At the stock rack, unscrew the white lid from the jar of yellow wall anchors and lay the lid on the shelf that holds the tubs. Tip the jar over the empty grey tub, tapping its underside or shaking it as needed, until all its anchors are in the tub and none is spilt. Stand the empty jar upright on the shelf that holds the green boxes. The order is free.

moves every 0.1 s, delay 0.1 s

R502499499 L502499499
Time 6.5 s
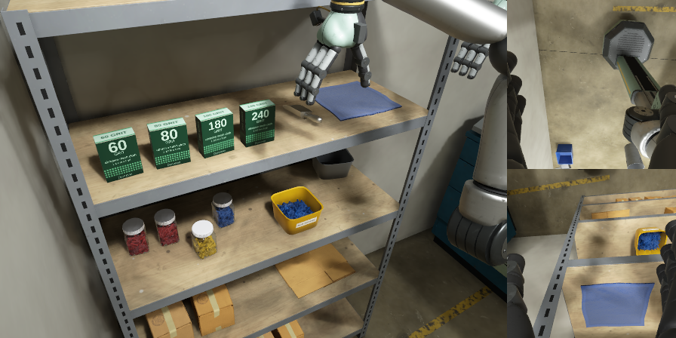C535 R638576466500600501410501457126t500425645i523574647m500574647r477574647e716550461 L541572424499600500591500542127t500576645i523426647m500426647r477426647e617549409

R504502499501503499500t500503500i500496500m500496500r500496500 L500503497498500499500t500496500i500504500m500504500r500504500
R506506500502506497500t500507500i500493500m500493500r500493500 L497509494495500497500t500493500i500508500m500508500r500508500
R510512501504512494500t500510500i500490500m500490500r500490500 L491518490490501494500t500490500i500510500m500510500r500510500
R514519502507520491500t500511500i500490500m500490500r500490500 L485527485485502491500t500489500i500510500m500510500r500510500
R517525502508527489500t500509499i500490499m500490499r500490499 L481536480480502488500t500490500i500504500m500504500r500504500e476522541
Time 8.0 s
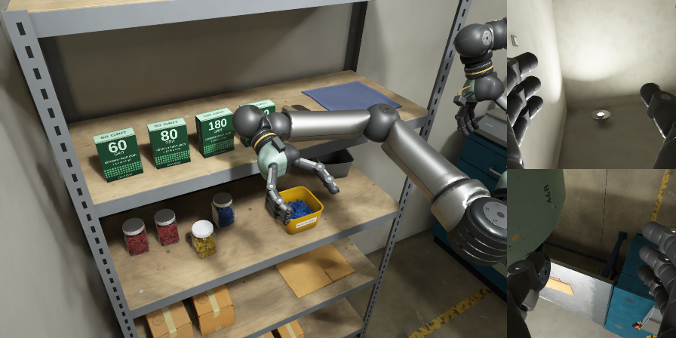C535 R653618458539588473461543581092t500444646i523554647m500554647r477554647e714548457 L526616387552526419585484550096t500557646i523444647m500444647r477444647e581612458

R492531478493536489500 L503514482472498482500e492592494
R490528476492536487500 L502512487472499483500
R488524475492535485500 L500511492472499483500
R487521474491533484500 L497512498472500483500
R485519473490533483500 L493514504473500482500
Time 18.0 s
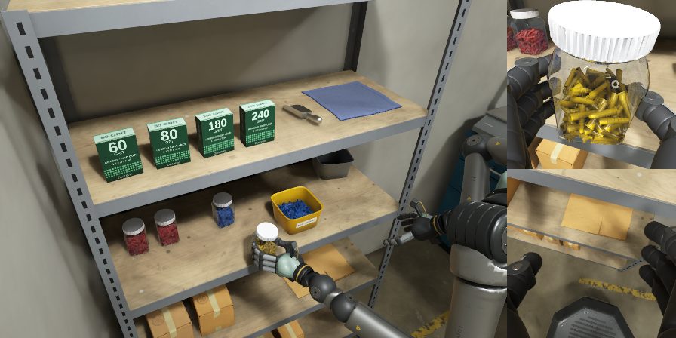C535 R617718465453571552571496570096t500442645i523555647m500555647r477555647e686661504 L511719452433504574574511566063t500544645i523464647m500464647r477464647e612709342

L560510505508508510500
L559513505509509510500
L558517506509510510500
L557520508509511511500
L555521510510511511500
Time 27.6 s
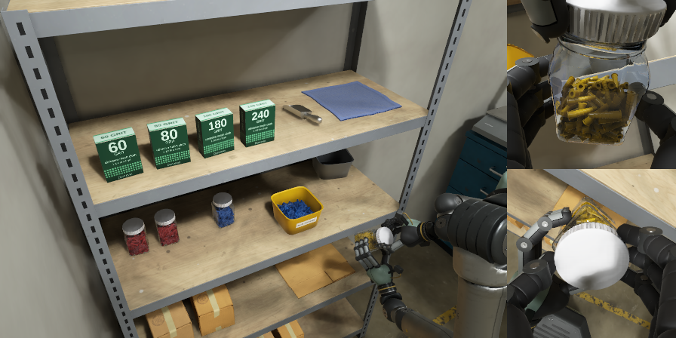C535 R612730470452571552554476581062t500460645i523531646m500540647r477533647e709706474 L604743478478450584587529540063t500544645i523464647m500464647r477464647e627715359

R503497498
R504494496
R505488495498503503500
R505481496495506507500
R504475500490511513500
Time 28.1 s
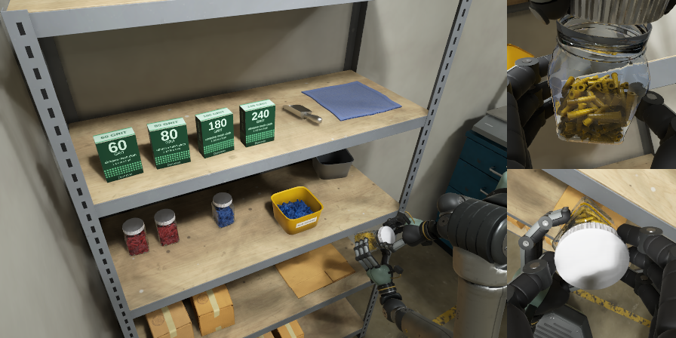C535 R613727468452571552556479580062t500460645i523531646m500540647r477533647e711708470 L604743478478450584587529540063t500544645i523464647m500464647r477464647e627715359

R501471505485516519500
R497470510480521523500
R495471515476526526500
R494477518475528526500
R494482521473528526500i500489498
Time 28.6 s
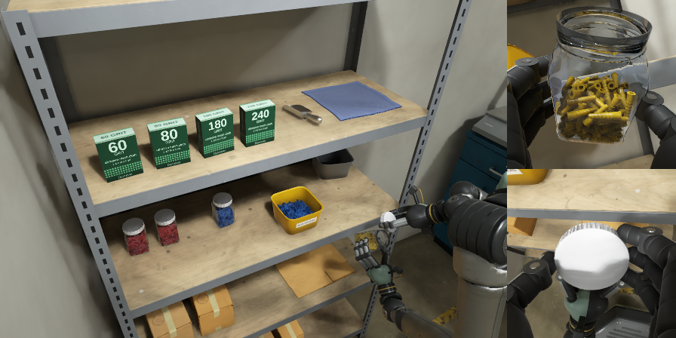C535 R612712473444568548579526555062t500460645i523531646m500540647r477533647e715711466 L604743478478450584587529540063t500544645i523464647m500464647r477464647e627715360

R494489522473528524500
R494494522472529522500
R493499522472530521500 L501499499501499499500
R493503522471531521500
R495507522472531520500 L500499500500500500500
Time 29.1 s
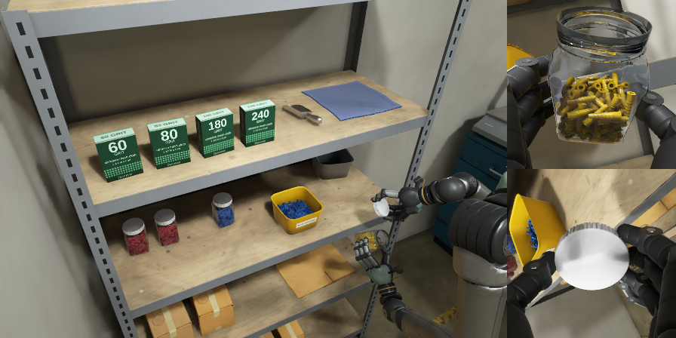C535 R608707485441568544568571482062t500460645i523531646m500540647r477533647e716711465 L604743478477450583587528541063t500544645i523464647m500464647r477464647e627715360

R495509520472532519500
R495511518472533518500 L501499499
R496512516473533518500
R497512513474534518500
R497512511474535518500
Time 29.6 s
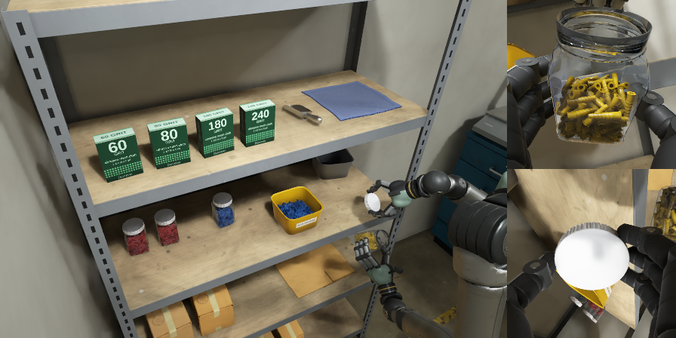C535 R605713496444571542510557419062t500460645i523531646m500540647r477533647e716712462 L604743478477450584587528541063t500544645i523464647m500464647r477464647e627715360

R498511509474535518500
R499510507475535517500
R500508505476536516500
R501507504476537516500
R502506504477537516500
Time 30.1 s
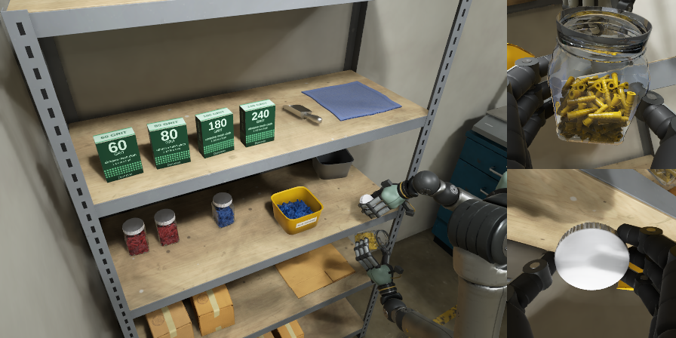C535 R604719502450575543440506420062t500460645i523531646m500540647r477533647e714712462 L604743478477450584587528541063t500544645i523464647m500464647r477464647e627715360

R502504503478537515500
R503503503478539514500
R504502504478539513500
R505503506479540510500e482490514
R506503509479540507500e478487517
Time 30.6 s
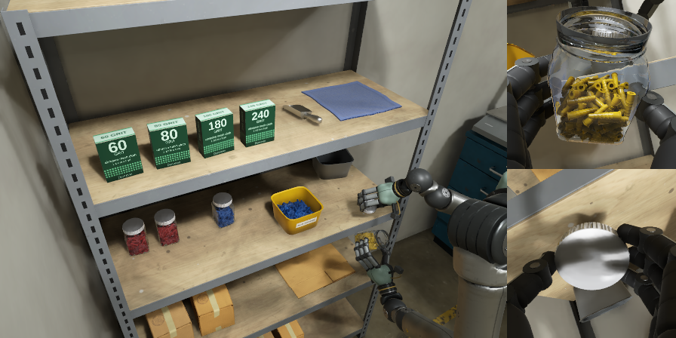C535 R605722504460581542409462487062t500460645i523531646m500540647r477533647e709710465 L604743478477450584587528541063t500544645i523464647m500464647r477464647e628715360

R508503514478539503500e473486514
R510505518477537499500e469485511
R510508523477532495500e467484509
R509511524479525493500
R507513520484518493500
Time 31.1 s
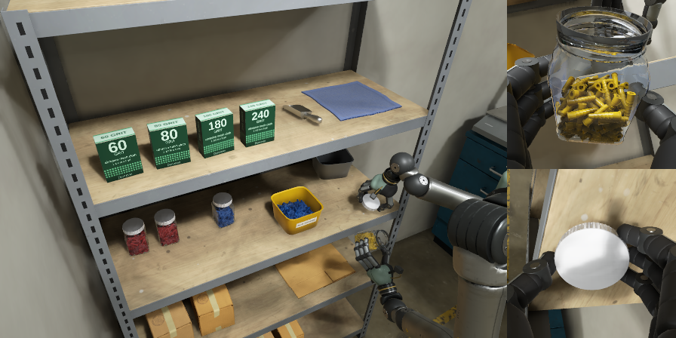C535 R610726513484595525429471564062t500460645i523531646m500540647r477533647e694702472 L604743478477450584587528541063t500544645i523464647m500464647r477464647e627715360

R504514514490511495500
R502513508495505498500
R501512503
R501509501
R501505500
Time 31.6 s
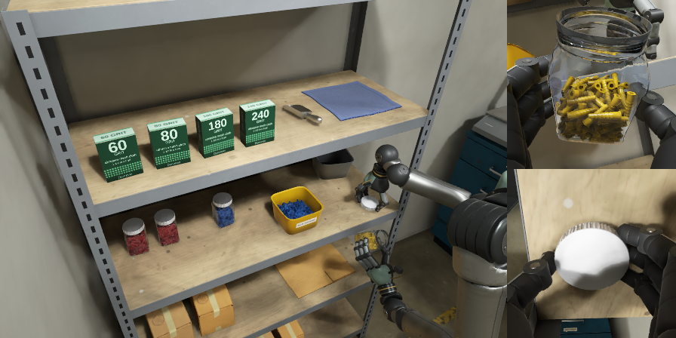C535 R612734520496599509442490581062t500460645i523531646m500540647r477533647e685698472 L604743478477450584587528541063t500544645i523464647m500464647r477464647e628715360

Ri500487497m500487498
hold
hold
hold
hold
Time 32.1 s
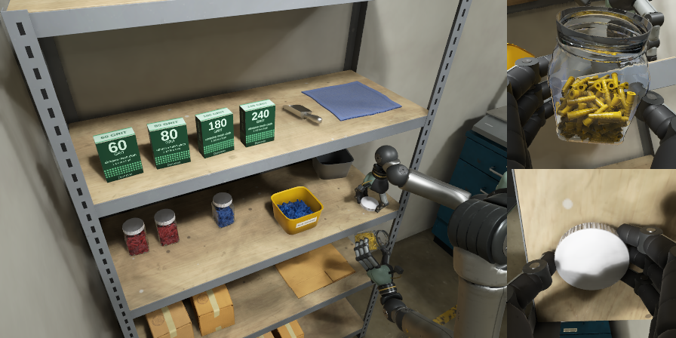C535 R612734520496600509442490581062t500460644i523531646m500540646r477533647e685698472 L604743478477450583587528541063t500544645i523464647m500464647r477464647e627715360

Rt500513498i500494499m500493499r500493499
Rt500499500i500499500m500499500r500499500
Ri500501500m500501500r500501500
hold
Rt500499500i500501500m500501500r500501500
Ri500501500m500501500r500501500
Rt500494501i500505500m500505500r500505500
Rt500489501i500514500m500509500r500513499
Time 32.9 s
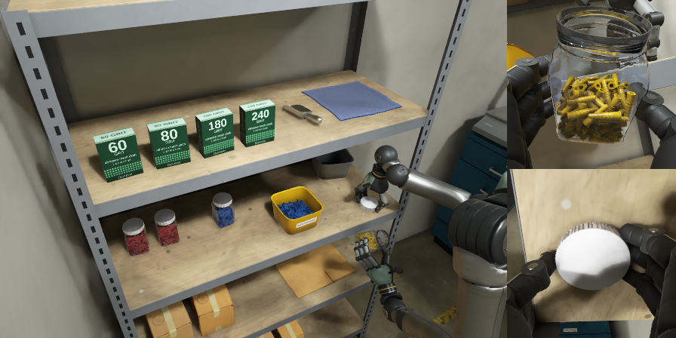C535 R611734521496600509442490581066t500459644i523534646m500543647r477536647e685698472 L604743478477450583587528541063t500544645i523464647m500464647r477464647e627715360

Rt500484501i500520499m500511500r500518499
Rt500480501i500515500r500514500
Rt500479500i500507500m500503500r500506500
Rt500481499i500501500
Rt500485498i500499500m500498500r500499500
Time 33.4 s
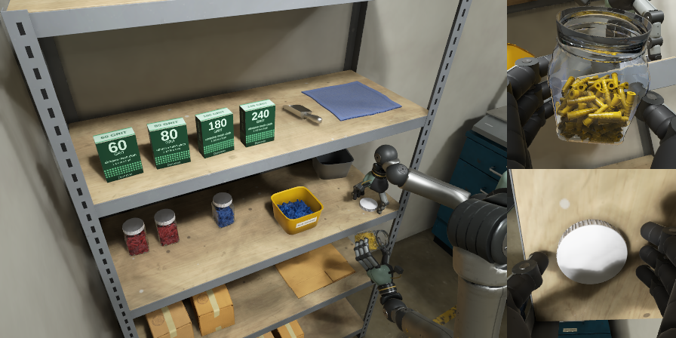C535 R611734521496600509442490581089t500446645i523552646m500554647r477552647e685698472 L604743478477450584587528541063t500544645i523464647m500464647r477464647e627715360

R502504498
R502502498m500498500
R502498498503500502500t500497500
R502493497505500502500t500499500
R503488495507499503500t500502501
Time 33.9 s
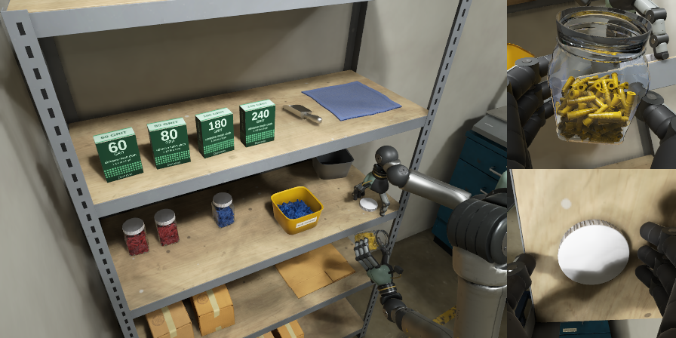C535 R612734520495599511442488581098t500436644i523552646m500552647r477552647e685699472 L604743478477450584587528541063t500544645i523464647m500464647r477464647e627715360

R506485489510498504500t500506501
R511485479513498504500t500510501
R517487468515497504500t500510501
R523492458516496505500
R530497454515496505500t500504500e553492527 L501498500
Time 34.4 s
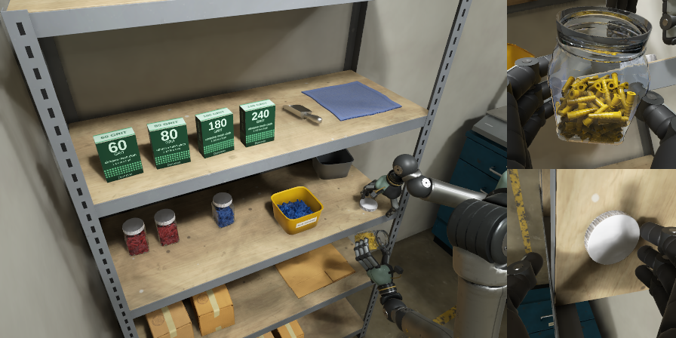C535 R617727510487594533440466573089t500445645i523552646m500552647r477552647e701702476 L604743478477450584587528541063t500544645i523464647m500464647r477464647e627715360

R536500456512497505500e551483531 L501496499499500501500
R542504465509498506500e551478528 L500489500498500503500
R547508479506499505500e553476522 L500479501495500505500e492495482
R552510493505500505500e557475516 L499466503492499507500e491492473
R555511505504502504500e562475508 L497453506489499508500
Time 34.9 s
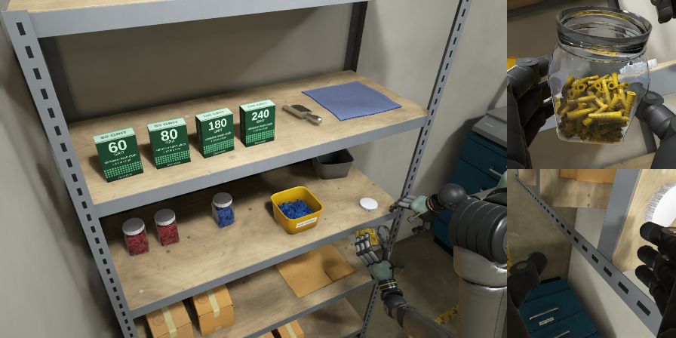C535 R640729492476584549442447562087t500447645i523551646m500552647r477552647e730692492 L604737479480454586585535539063t500544645i523464647m500464647r477464647e626714355

R556510513503503503500e562475499 L496446511487498507500
R556507517503503503500e561472493 L495443514487497506500
R551504515503502503500 L493448516488497505500
R539501509503502502500 L493462515491498503500
R530499505503501501500 L493473514493498502500
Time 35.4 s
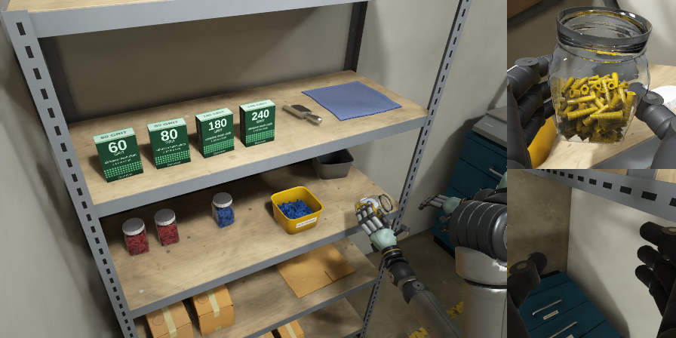C535 R669733500473579555449440561086t500447645i523551646m500552647r477552647e763677492 L601710486480473594579553532063t500544645i523464647m500464647r477464647e623709343

R525498505502501501500e517465509 L492476514494498502500
R523499502501501501500e502465518 L490478517495499501500
R520499500501501501500e492470520 L489482522496499502500
R519499500501500501500e492483512 L487485525496499502500
R517499499501500500500e500496501 L486487529496499502500
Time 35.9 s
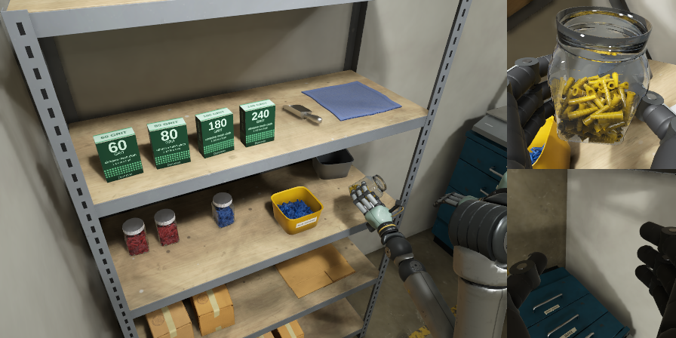C535 R682732503472576558452436560086t500447645i523551646m500552647r477552647e770658498 L596699497478482596576559528063t500544645i523464647m500464647r477464647e621713350

R512499499e507501494 L482488539497500503500
R507499499501500500500e508502493 L477490549496500504500
L474491554495500504500
L475492554495499504500
L475492554494498505500
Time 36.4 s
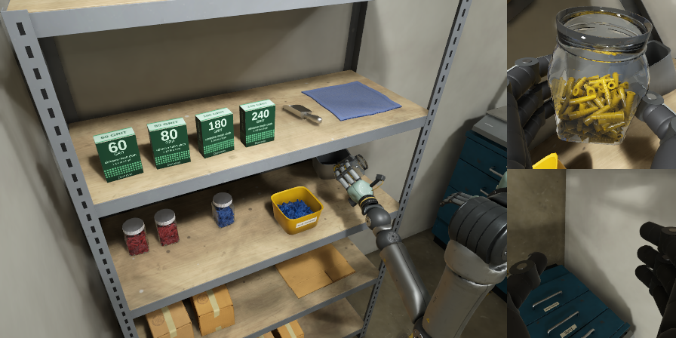C535 R687732503471575559452435559086t500447645i523551646m500552647r477552647e772657497 L585693523479488597571566523063t500544645i523464647m500464647r477464647e612718375

L476492554493498505500
L476493554492497506500
L478496553491496507500
L479497555490494508500
L481499553490493508500
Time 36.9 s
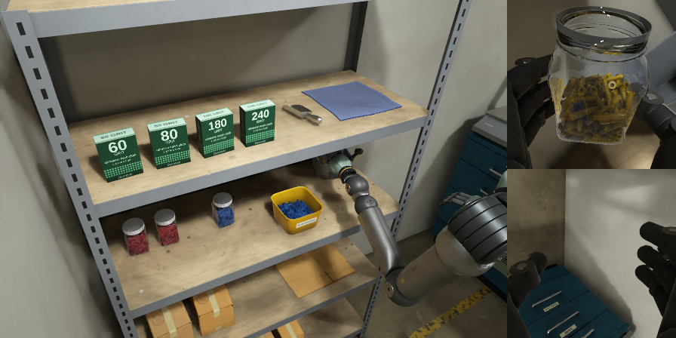C535 R687732503471575560452435559086t500447645i523551646m500552647r477552647e772657497 L572691554474500596562577517063t500544645i523464647m500464647r477464647e603713407

L484500547492493508500
L488500538493494507500
L492500525495496505500
L495500514497497503500
L498500505
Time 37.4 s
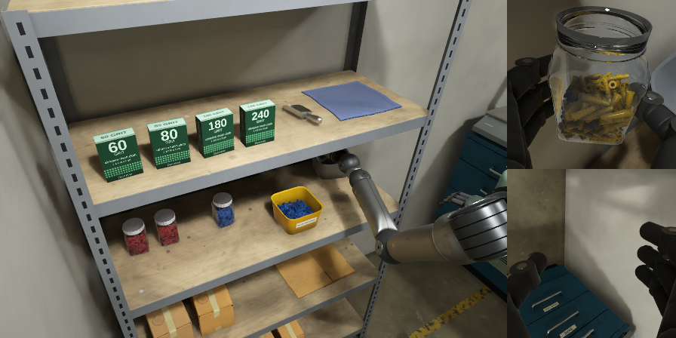C535 R687732504471575559452435559086t500447645i523551646m500552647r477552647e772657497 L564691575463508593550586512063t500544645i523464647m500464647r477464647e600700432

hold
hold
hold
hold
hold
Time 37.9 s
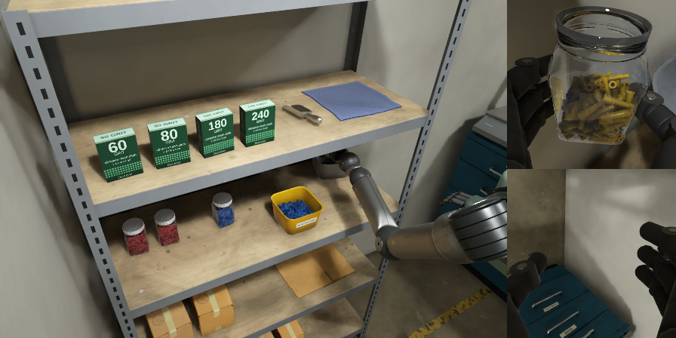C535 R687732503471575559452435559086t500447645i523551646m500552647r477552647e772657497 L564691576462508592549586512063t500544645i523464647m500464647r477464647e600698434

L498500497
hold
hold
hold
hold
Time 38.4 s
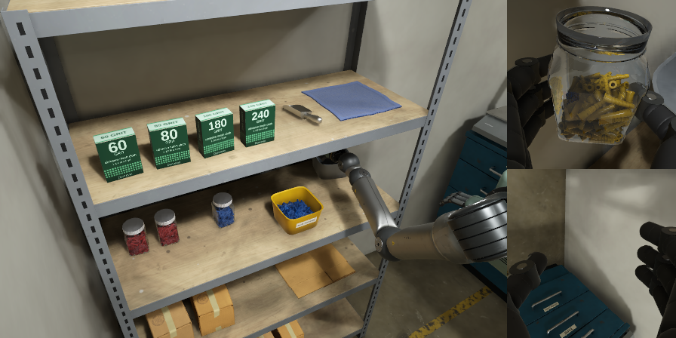C535 R687732503471575559452435559086t500447645i523551646m500552647r477552647e772657497 L564692576462508592549586512063t500544645i523464647m500464647r477464647e600698433

hold
hold
L499498498498500503500
L500498499497500506500
L500499499496501510500
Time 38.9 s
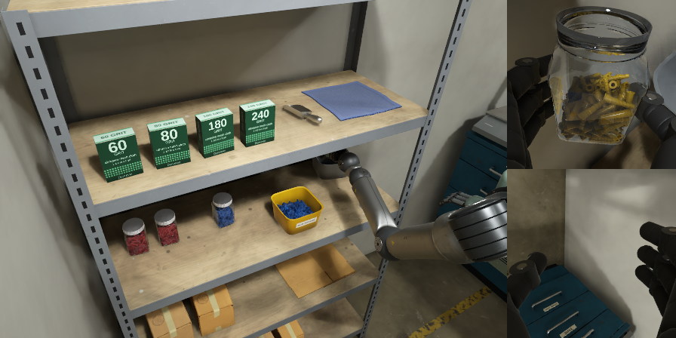C535 R687732503471575559452435559086t500447645i523551646m500552647r477552647e772657497 L563691576462509592547588511063t500544645i523464647m500464647r477464647e600698433

L499500499494502515500
L499500499492502518500
L499499499492502520500
L500499500492502521500
L500500500492502520500e484493502
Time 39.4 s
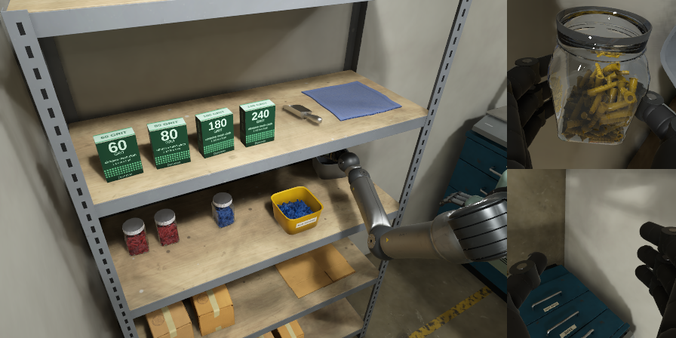C535 R687732503471575559452435559086t500447645i523551646m500552647r477552647e772657497 L563692576462509592516599497063t500544645i523464647m500464647r477464647e594697433

L500499500492502519500
L500498500492502518500
L502498500493502517500
L503498501494502516500
L504498501494501515500
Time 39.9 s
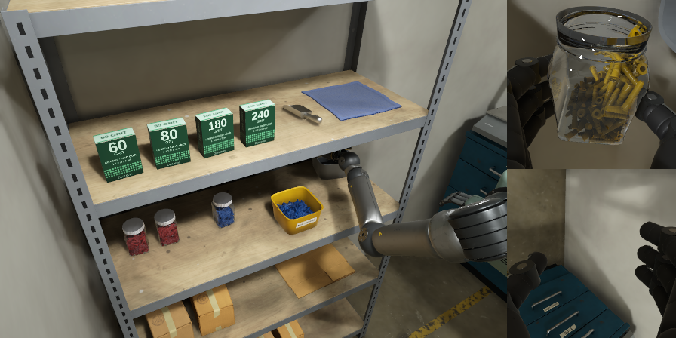C535 R687732503471575559452435559086t500447645i523551646m500552647r477552647e772657497 L564692577462509592481597483063t500544645i523464647m500464647r477464647e587694434

L505498501494501514500
L506497501495502513500
L506497502495502513500
L507497502495501513500
L507497501495501514500
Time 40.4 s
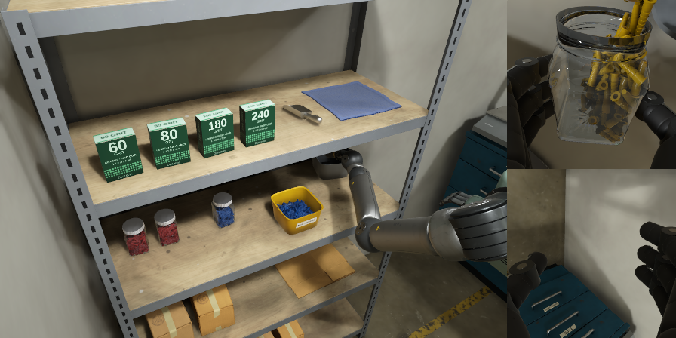C535 R687732503471575559452435559086t500447645i523551646m500552647r477552647e772657497 L567692579462509592456586474063t500544645i523464647m500464647r477464647e585691435

L508497501494502514500
L508498502494502514500
L508497502494501514500
L509498502494501514500
L510498503494502514500
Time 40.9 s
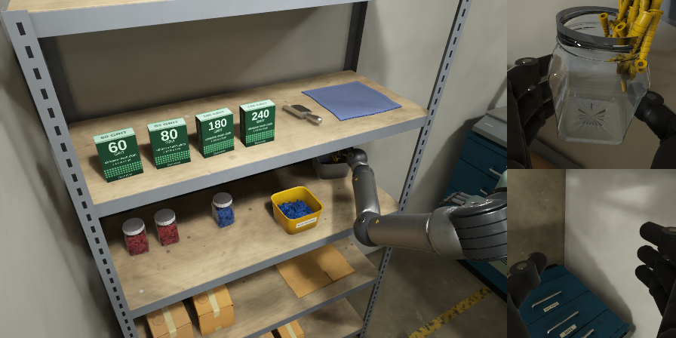C535 R687732503471575559452435559086t500447645i523551646m500552647r477552647e772657497 L572691581462509592434567466063t500544645i523464647m500464647r477464647e584688438

L510498503494502516500
L510498502493501517500
L510497502493502517500
L509498502494502516500
L507498502495501513500
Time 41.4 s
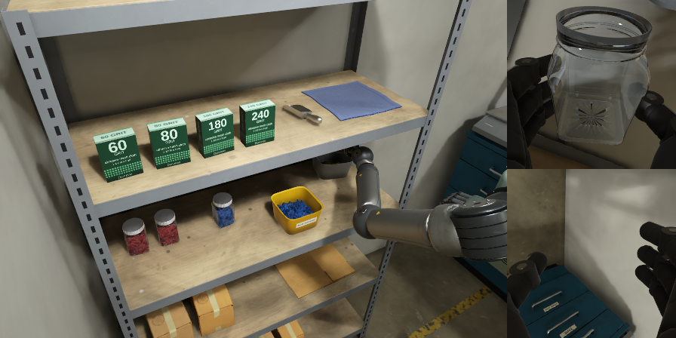C535 R687732503471575559452435559086t500447645i523551646m500552647r477552647e772657497 L578690583462509592416539462063t500544645i523464647m500464647r477464647e583684442

L506498501496501509500
L504498500497501506500
hold
L500499498
L500500498500500500500
